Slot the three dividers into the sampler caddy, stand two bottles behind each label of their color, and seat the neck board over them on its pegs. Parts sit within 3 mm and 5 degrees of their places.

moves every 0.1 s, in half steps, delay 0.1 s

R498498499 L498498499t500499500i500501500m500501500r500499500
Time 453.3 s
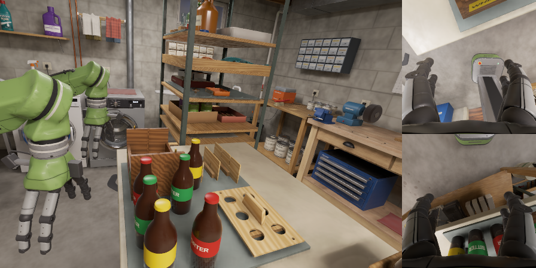C521 R434586341500600500500500600126t518426647i518574647m482574647r482426647e360539320 L414586429500600500500500400126t518574647i518426647m482426647r482574647e342544412

R499494502500496500500t500506500i500494500m500494500r500506500 L500492493501502498500t500494500i500506500m500506500r500494500
R499486506500492500500t500512500i500489500m500489500r500511500 L503480483500504496500t500488500i500512500m500512500r500488500
R499474513500482500500t500511500i500489500m500489500r500511500 L505460468501506491500t500489500i500512500m500512500r500488500e495496492
R501460522500472500500t500509499i500490499m500490499r500510499 L507438450502512485500t500491500i500511500m500511500r500489500e495500490
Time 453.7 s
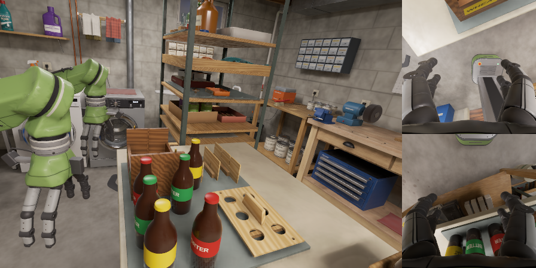C521 R434584342500600500496500600114t518435647i518565647m482565647r482435647e361538320 L415584427502600500498500400114t518565647i518435647m482435647r482565647e341543412

R503452530500464500500t500506500i500489500m500489500r500511500 L498426445503516479500t500494500i500511500m500511500r500489500e484504488
R503450534500462500500t500505500i500489500m500489500r500511500 L482424452503518476500t500495500i500511500m500511500r500489500e467504489
R504450535500462500500t500506500i500488500m500488500r500512500 L463428461506520475500t500495500i500511500m500511500r500489500
R504448535501462498500t500507500i500489500m500489500r500511500 L450430467507522474500t500493500i500511500m500511500r500489500
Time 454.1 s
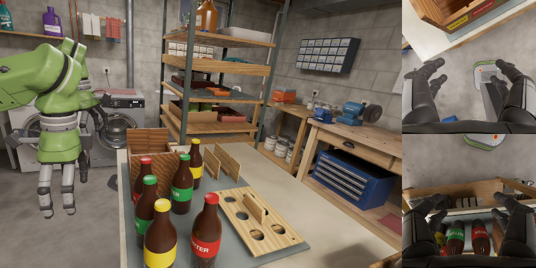C521 R435573349500600500466500594090t518444647i518551647m482551647r482449647e364528324 L413566416521598503484506401090t518556647i518450647m482450647r482550647e333544409

R505452534501462498500t500508500i500489500m500489500r500511500 L438438472508522475500t500492500i500511500m500511500r500489500
R507452530500462500500t500508500i500488500m500488500r500512500 L427448474510524476500t500491500i500512500m500512500r500488500
R507458530500462500500t500508500i500488500m500488500r500512500 L425462481511522478500t500491500i500512500m500512500r500488500
R505460534500462500500t500509500i500488500m500488500r500512500e519476519 L434474486509518482500t500491500i500512500m500512500r500488500e455510501
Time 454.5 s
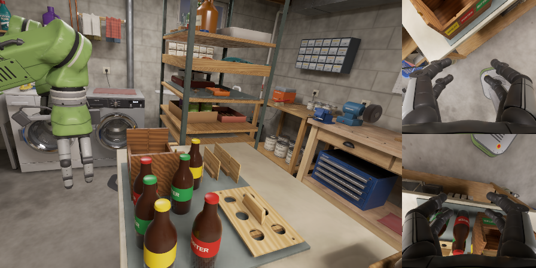C521 R437564356500600500444500583070t518453647i518539647m482539647r482461647e367522327 L401555411539592504472516405069t518547647i518462647m482462647r482538647e320547408

R506464536500462500500t500509500i500488500m500488500r500512500 L450486491506514487500t500492500i500512500m500512500r500488500
R507462539502462501500t500511500i500495500m500495500r500505500 L464494494505508491500t500490500i500506500m500506500r500494500e457512502
R506462536503466499500t500512500i500495500m500495500r500505500e518474520 L480496498503504495500t500488500i500506500m500506500r500494500e473498502
R505472531501472498500t500512500i500497500m500497500r500503500e516486519 Lt500488500e491498499
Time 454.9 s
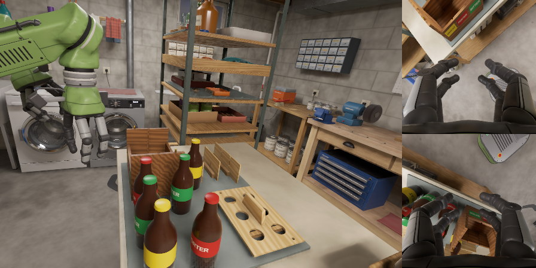C521 R438556364499600500423500564047t518465647i518528647m482528647r482472647e371515332 L392552409548588505466524409046t518535647i518473647m482473647r482527647e308552409

R505480522501478498500t500503499i500491498m500491498r500509498e516490517 Lt500497499i500507498m500507498r500493498
R504484512500486500500t500510497i500481494m500481494r500519494e513492510 L497500498t500490497i500517495m500517495r500483495
R501492505500492500500t500503499i500497499m500497499r500503499e508498507 L497500498t500497499i500503499m500503499r500497499
Rt500509498i500493498m500493498r500507498e503500502 Lt500491498i500507498m500507498r500493498
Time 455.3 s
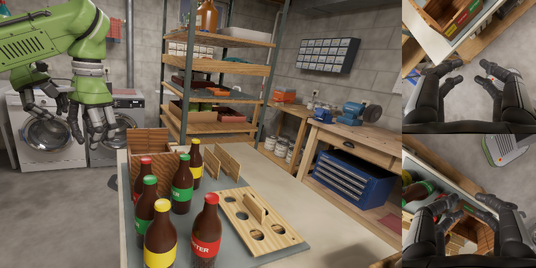C521 R440553368499600500414500552023t518476645i518515644m482515644r482485644e374512335 L391552409548588505466524409023t518524645i518484644m482484644r482516644e307552409

R498498499501500498500t500498502i500511503m500511503r500489503 Lt500501502i500490503m500490503r500510503
Li500492502m500492502r500508502
hold
hold
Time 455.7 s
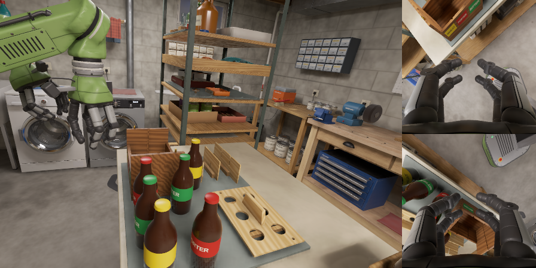C521 R440552369500600500414500551032t518476647i518523646m482523646r482477646e374512335 L391552409548588504466524409030t518523647i518477646m482477646r482523646e307552409

R497498498
R495498497 L498498496
hold
hold
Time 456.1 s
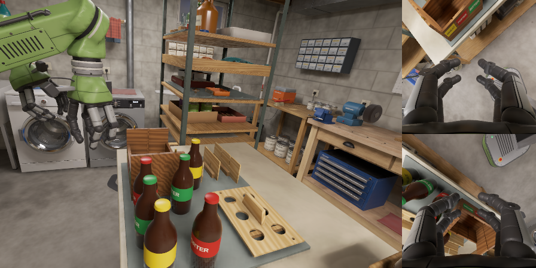C521 R440552368500600500414500551033t518476647i518525646m482525646r482475646e374513335 L391552409548588504466523409031t518524647i518476646m482476646r482524646e307552409

L497500498
hold
B501500500
B506501502
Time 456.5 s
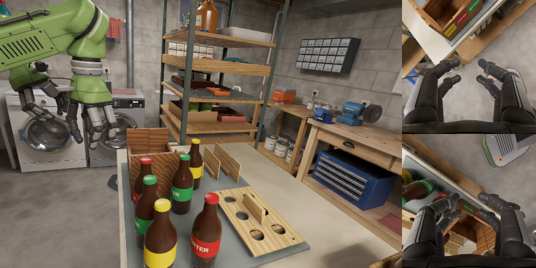C521 R440552368500600500414500551033t518476647i518525646m482525646r482475646e374513335 L391552409548588504466524409031t518524647i518476646m482476646r482524646e307552409

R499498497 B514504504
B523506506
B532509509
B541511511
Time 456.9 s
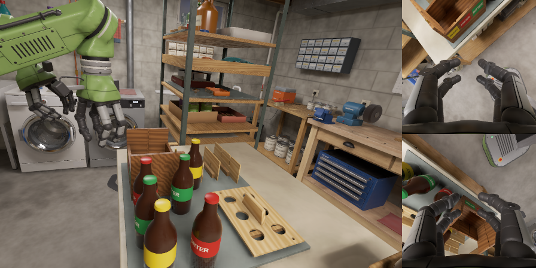C521 R448552373501600500413500550033t518476647i518525646m482525646r482475646e384512339 L398552412549587506467524408031t518524647i518476646m482476646r482524646e315552411

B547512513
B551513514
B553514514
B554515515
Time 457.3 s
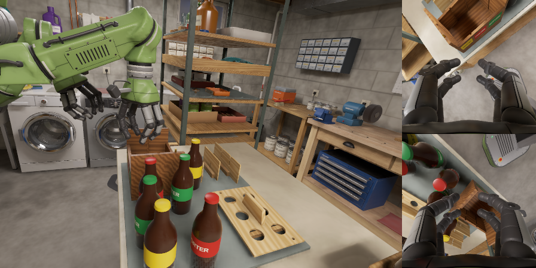C521 R467552383500600500412500547033t518476647i518525646m482525646r482475646e400512345 L416552421548588507471524407031t518524647i518476646m482476646r482524646e329552416

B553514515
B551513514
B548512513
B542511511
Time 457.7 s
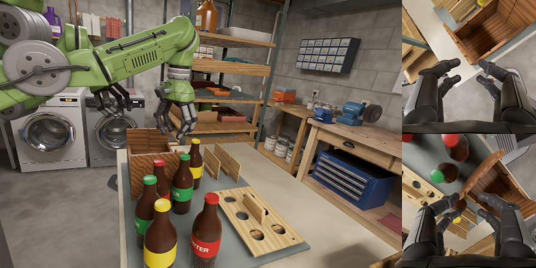C521 R488552397500600500410500543033t518476647i518525646m482525646r482475646e423512356 L436552432547588509475523406031t518524647i518476646m482476646r482524646e349552423

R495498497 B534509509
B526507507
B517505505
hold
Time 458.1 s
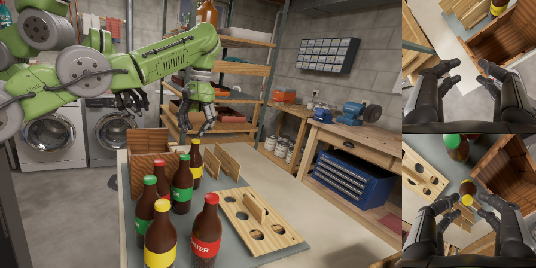C521 R501553405500600500409500540033t518476647i518525646m482525646r482475646e438512363 L448552440547588510477523406031t518524647i518476646m482476646r482524646e362552429

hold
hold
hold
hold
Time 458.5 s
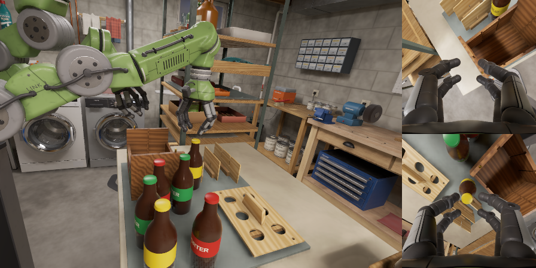C521 R500552405500600500408500540033t518476647i518525646m482525646r482475646e440512364 L447552440547587510477524406031t518524647i518476646m482476646r482524646e364552429

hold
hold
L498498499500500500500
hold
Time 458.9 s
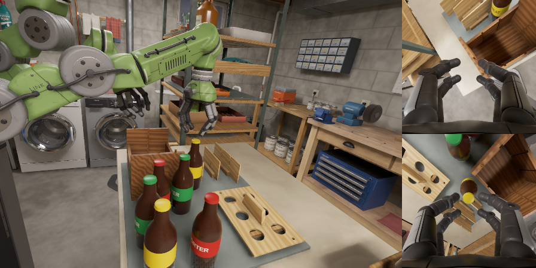C521 R502552406500600500408500540033t518476647i518525646m482525646r482475646e440512365 L449552440547588510477523405031t518524647i518476646m482476646r482524646e364552429

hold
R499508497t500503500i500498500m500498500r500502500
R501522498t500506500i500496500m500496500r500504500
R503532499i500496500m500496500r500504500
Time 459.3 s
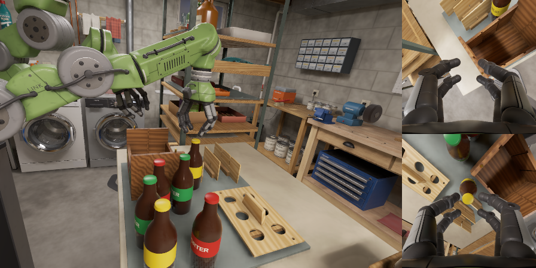C521 R501554406500600500408500540031t518477647i518524646m482524646r482476646e440513365 L448552440547588510477523406031t518524647i518476646m482476646r482524646e364552429

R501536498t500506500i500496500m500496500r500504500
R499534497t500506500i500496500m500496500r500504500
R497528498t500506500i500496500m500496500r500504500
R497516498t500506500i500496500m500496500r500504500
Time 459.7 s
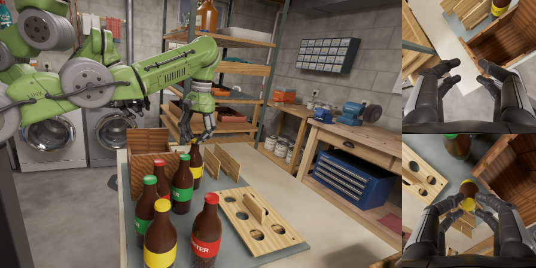C521 R502561406500600500408500540018t518485647i518519646m482519646r482481646e440519364 L448552440547588510477523405031t518524647i518476646m482476646r482524646e364552429

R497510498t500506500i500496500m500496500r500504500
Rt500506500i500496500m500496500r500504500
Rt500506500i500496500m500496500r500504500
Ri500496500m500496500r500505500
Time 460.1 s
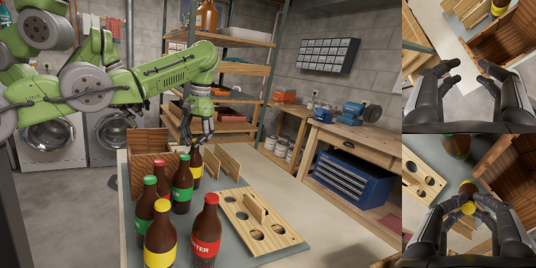C521 R502563406500600500408500540006t518492647i518514646m482514646r482485646e440521364 L448552440547588510477523406031t518524647i518476646m482476646r482524646e364552429

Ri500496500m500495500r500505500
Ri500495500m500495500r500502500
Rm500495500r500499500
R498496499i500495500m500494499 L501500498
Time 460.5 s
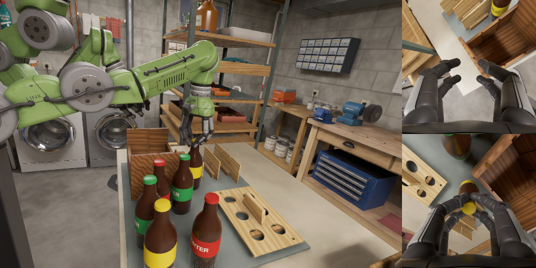C521 R502563406500600500408500540000t518495647i518510647m482511647r482488647e440521364 L448552440547588510477523406031t518524647i518476646m482476646r482524646e364552429

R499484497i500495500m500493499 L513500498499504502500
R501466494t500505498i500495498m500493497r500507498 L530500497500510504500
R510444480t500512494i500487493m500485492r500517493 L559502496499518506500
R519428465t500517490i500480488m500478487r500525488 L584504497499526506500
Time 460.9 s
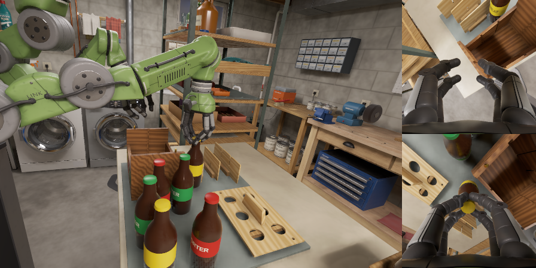C521 R502559405500600500408500540000t519494648i518507647m482509648r482487647e440519364 L453553440545589508472522407031t518524647i518476646m482476646r482524646e368551429

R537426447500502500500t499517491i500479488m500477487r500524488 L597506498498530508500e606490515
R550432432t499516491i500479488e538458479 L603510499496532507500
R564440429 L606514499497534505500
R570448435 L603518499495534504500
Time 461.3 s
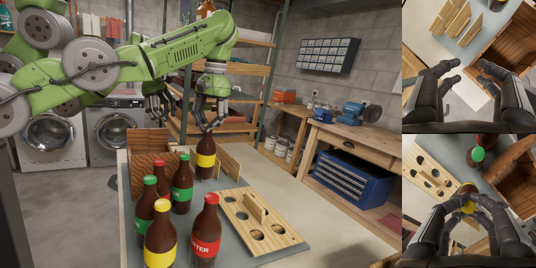C521 R512545393500600500409500541000t520496646i518507646m482505645r482493645e445509361 L475555439539592496450517415031t518524647i518476646m482476646r482524646e389548432

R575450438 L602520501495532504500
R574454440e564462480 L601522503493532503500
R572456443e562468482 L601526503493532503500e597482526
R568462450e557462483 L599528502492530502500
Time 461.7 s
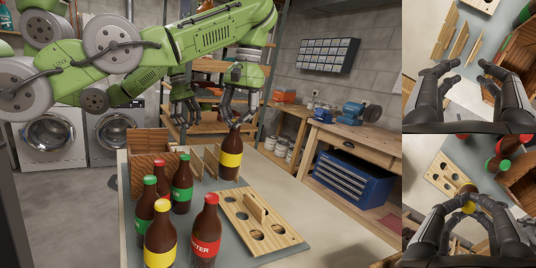C521 R528536380499600500409499541000t520496646i518507646m482505645r482493645e458499356 L497561439531593483430510429031t518524647i518476646m482476646r482524646e411544437

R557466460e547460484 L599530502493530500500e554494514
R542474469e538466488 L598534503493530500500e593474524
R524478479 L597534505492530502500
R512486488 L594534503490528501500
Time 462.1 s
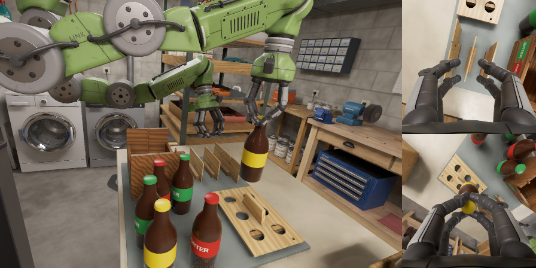C521 R541530372499600500409499541000t520496646i518507646m482505645r482493645e468490353 L519568440523593471416504446031t518524647i518476646m482476646r482524646e431538442

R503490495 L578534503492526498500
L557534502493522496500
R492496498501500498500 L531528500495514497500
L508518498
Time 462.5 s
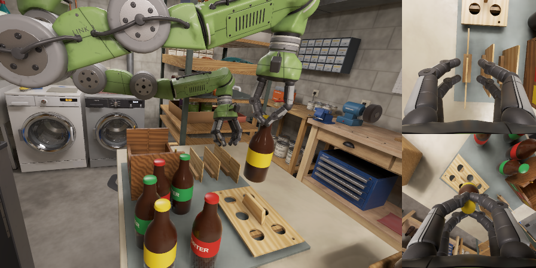C521 R543530371500600500409500541000t520496646i518507646m482505645r482493645e470489353 L535576440515591461407499463031t518524647i518476646m482476646r482524646e449528446

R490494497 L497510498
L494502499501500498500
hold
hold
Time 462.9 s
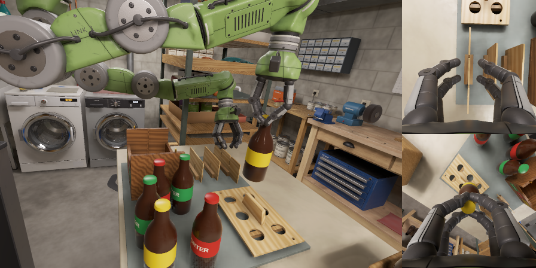C521 R542530371500600500409500541000t520496646i518507646m482505645r482493645e469489352 L535578440515591461407500464031t518524647i518476646m482476646r482524646e450528447

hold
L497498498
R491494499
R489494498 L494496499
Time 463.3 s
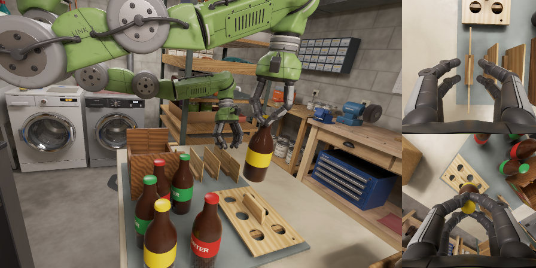C521 R542530371500600500409500541000t520496646i518507646m482505645r482493645e470489352 L536578440515591461407500464031t518524647i518476646m482476646r482524646e450528447

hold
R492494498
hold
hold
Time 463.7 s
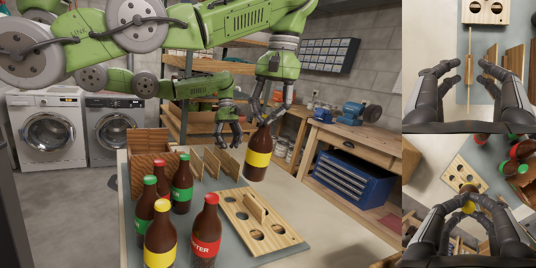C521 R542529371500600500409500541000t520496646i518507646m482505645r482493645e469489353 L535578440515591461407500464031t518524647i518476646m482476646r482524646e450528447

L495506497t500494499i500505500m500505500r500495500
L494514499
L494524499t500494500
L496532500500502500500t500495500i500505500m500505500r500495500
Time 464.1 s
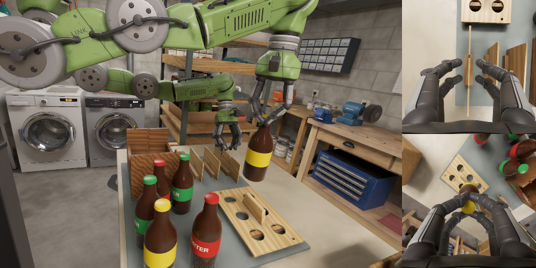C521 R542529371500600500409500541000t520496646i518507646m482505645r482493645e469489353 L535580440515591461407500464022t518519646i518480646m482480646r482520646e450529447

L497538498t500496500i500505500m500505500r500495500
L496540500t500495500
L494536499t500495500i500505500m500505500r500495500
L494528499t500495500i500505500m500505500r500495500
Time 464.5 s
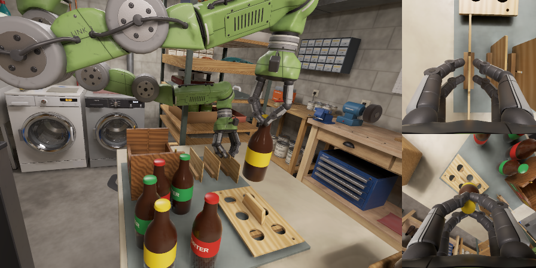C521 R542530371500600500409500541000t520496646i518507646m482505645r482493645e469489353 L535590440514591460406499465010t518512647i518486646m482485646r482515646e450531447

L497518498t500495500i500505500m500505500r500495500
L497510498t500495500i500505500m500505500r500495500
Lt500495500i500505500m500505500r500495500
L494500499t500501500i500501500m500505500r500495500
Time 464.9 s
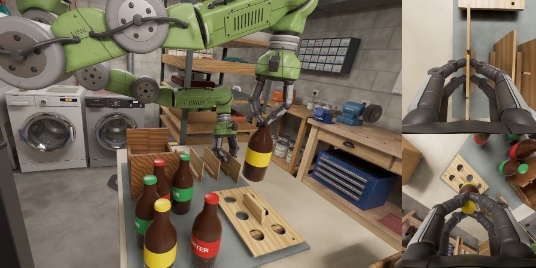C521 R542529371500600500409500541000t520496646i518507646m482505645r482493645e469489353 L536593440515591460406500465001t518507647i518490647m482491647r482509647e450532447

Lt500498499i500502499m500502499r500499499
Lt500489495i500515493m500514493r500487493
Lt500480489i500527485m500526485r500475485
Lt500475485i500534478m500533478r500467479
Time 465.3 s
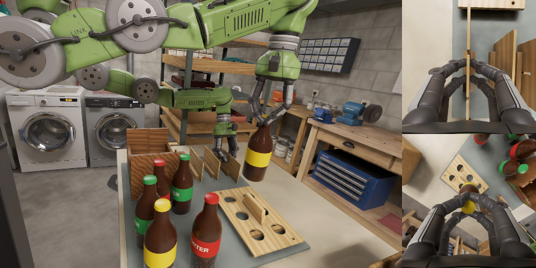C521 R542529371500600500409500541000t520496646i518507646m482505645r482493645e469489353 L535593440515591460406500465000t518506647i518491646m482492646r482507646e450532447

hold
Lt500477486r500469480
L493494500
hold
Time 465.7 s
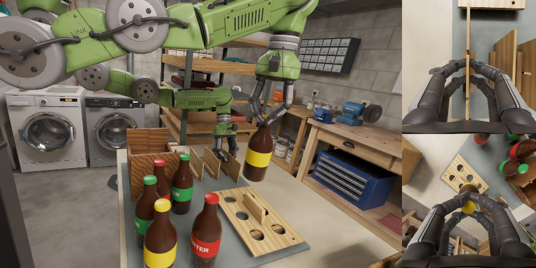C521 R542529371500600500409500541000t520496646i518507646m482505645r482493645e469489353 L535594440515591460406500465000t518505646i518492646m482493646r482506645e450532447

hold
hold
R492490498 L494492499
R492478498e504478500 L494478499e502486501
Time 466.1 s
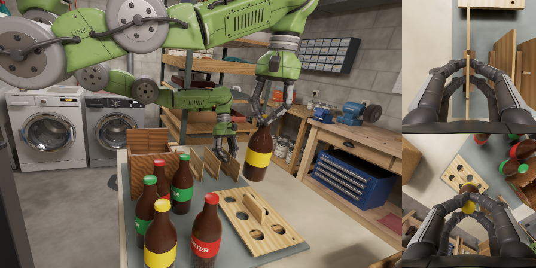C521 R542529371500600500409500541000t520496646i518507646m482505645r482493645e469489353 L535593440515591460406500465000t518505646i518492646m482493646r482506645e450533447

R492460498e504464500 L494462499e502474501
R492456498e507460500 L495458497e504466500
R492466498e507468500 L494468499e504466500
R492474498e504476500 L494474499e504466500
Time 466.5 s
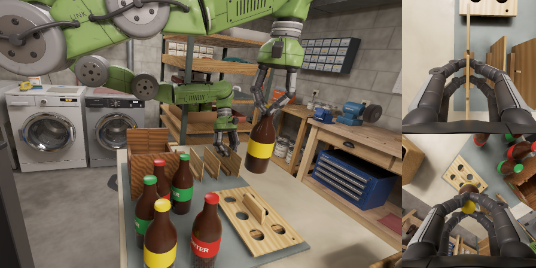C521 R542523371500600500409500541000t520496646i518507646m482505645r482493645e469483353 L535586440515591460406500465000t518505646i518492646m482493646r482506645e450529447

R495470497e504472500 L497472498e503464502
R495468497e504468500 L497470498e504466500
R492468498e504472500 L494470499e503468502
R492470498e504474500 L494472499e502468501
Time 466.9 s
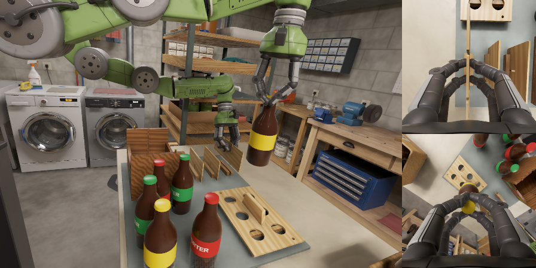C521 R542517371500600500409500541000t520496646i518507646m482505645r482493645e469477353 L535581440515591460406500465000t518505646i518492646m482493646r482506645e450523447

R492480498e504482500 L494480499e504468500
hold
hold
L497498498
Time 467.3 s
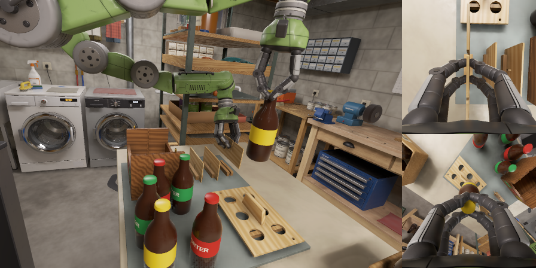C521 R542515371500600500409500541000t520496646i518507646m482505645r482493645e469474352 L535578440515591460406500465000t518505646i518492646m482493646r482506645e450518447

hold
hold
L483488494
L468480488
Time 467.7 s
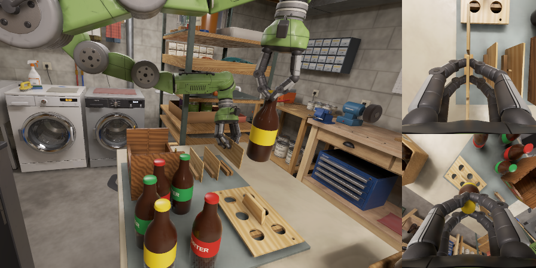C521 R542515371500600500409500541000t520496646i518507646m482505645r482493645e469474352 L534578440515591460406500465000t518505646i518492646m482493646r482506645e449519447

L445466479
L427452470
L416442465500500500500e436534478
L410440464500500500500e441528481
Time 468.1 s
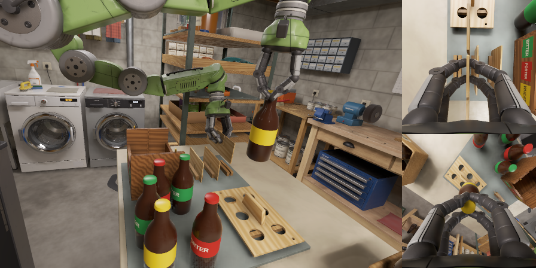C521 R542515371500600500409500541000t520496646i518507646m482505645r482493645e469474352 L521569434516591461407501464000t518505646i518492646m482493646r482506645e436528443

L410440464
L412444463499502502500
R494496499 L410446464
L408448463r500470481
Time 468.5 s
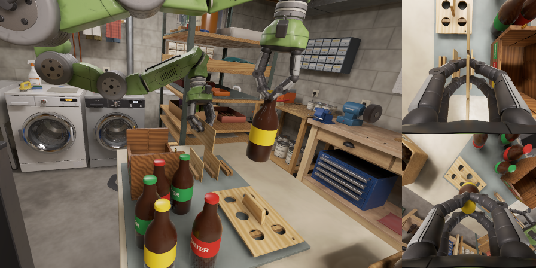C521 R542515371500600500409500541000t520496646i518507646m482505645r482493645e469474352 L504558428517591461407502464000t518505646i518492646m482493646r482506645e425530439

L403456463499502502500
L399464462
L396478463
L400494465
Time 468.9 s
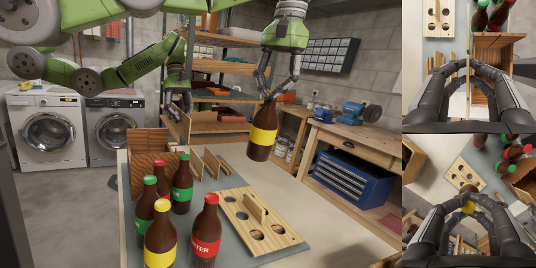C521 R542515371500600500409500541000t520496646i518507646m482505645r482493645e469474353 L484549420518590461407503464000t518505646i518492646m482493646r482506645e407529435

L411508470499500502500
L428516475
L453520485
L476520493501502503500
